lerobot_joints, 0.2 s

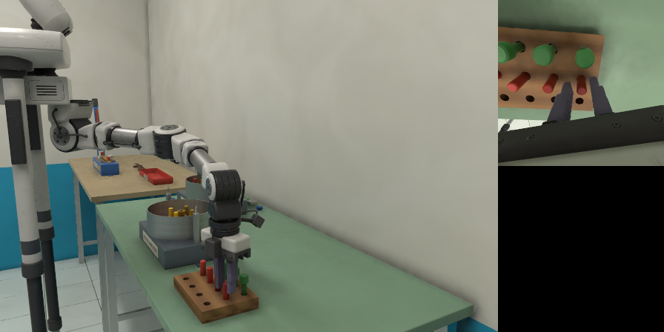R joints 37 90 102 52 83 80 67, 558 -600 881, 1 -1 -100, 42 -91 2, 27. Torso joints 688. Base. Camera 312 -1386 1290, 35 92 -17, 94 -35 1
{"j1.pos": 36.7, "j2.pos": 89.7, "j3.pos": 101.8, "j4.pos": 51.7, "j5.pos": 83.4, "j6.pos": 79.8, "j7.pos": 67.3, "grip.pos": 24, "t1.pos": 687.7, "forward.pos": 0.0, "left.pos": 0.0, "turn_left.pos": 0.0}

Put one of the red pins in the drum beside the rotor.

{"j1.pos": 36.8, "j2.pos": 89.7, "j3.pos": 101.8, "j4.pos": 51.6, "j5.pos": 83.4, "j6.pos": 79.8, "j7.pos": 67.3, "grip.pos": 0, "t1.pos": 687.7, "forward.pos": 0.0, "left.pos": 0.0, "turn_left.pos": 0.0}
